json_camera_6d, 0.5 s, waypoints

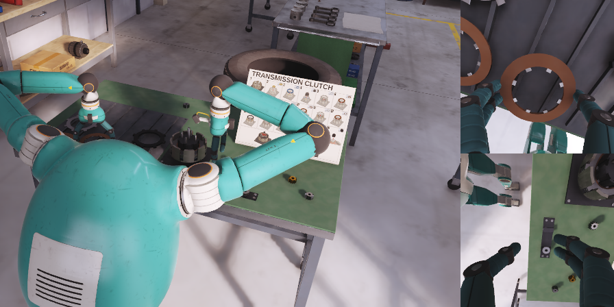R -43 0 1354, -8 81 58, 16 -56 81, 52, tips 0 -35 145, 12 34 146, -12 35 147. L -502 -46 1573, -8 82 57, 99 0 13, 110, tips 0 65 146, 12 -62 147, -12 -62 147. Base. Camera 945, 8 -82 -57
{"right": {"position": [-0.043, 0.000, 1.354], "rotation": [-0.984, -0.157, 0.089, 0.163, -0.560, 0.812], "gripper": 0.052, "thumb": [0.000, -0.035, 0.145], "index": [0.012, 0.034, 0.146], "middle": [-0.012, 0.035, 0.147]}, "left": {"position": [-0.502, -0.046, 1.573], "rotation": [-0.105, -0.576, 0.810, 0.991, 0.002, 0.131], "gripper": 0.110, "thumb": [0.000, 0.065, 0.146], "index": [0.012, -0.062, 0.147], "middle": [-0.012, -0.062, 0.147]}, "base": [0.000, 0.000, 0.000]}

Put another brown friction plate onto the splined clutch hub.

{"right": {"position": [-0.043, 0.000, 1.354], "rotation": [-0.983, -0.158, 0.089, 0.163, -0.560, 0.812], "gripper": 0.052, "thumb": [0.000, -0.035, 0.145], "index": [0.012, 0.035, 0.146], "middle": [-0.012, 0.035, 0.147]}, "left": {"position": [-0.311, -0.107, 1.535], "rotation": [-0.106, -0.571, 0.814, 0.992, -0.001, 0.129], "gripper": 0.096, "thumb": [0.000, 0.052, 0.149], "index": [0.012, -0.050, 0.148], "middle": [-0.012, -0.050, 0.148]}, "base": [0.000, 0.000, 0.000]}
